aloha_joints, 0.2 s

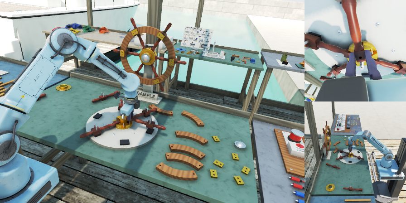R joints 3 46 -37 95 26 55 18, 568 -243 75, 10 0 -100, -100 0 -10, 21. Torso joints 525. Base. Camera -250 -608 651, 84 26 -48, 34 -94 8
[0.045, 0.802, -0.651, 1.661, 0.446, 0.967, 0.306, 0.29, 0.525, 0.000, 0.000, 0.000]

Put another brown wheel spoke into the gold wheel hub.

[0.047, 0.810, -0.645, 1.664, 0.457, 0.955, 0.304, 0.00, 0.525, 0.000, 0.000, 0.000]
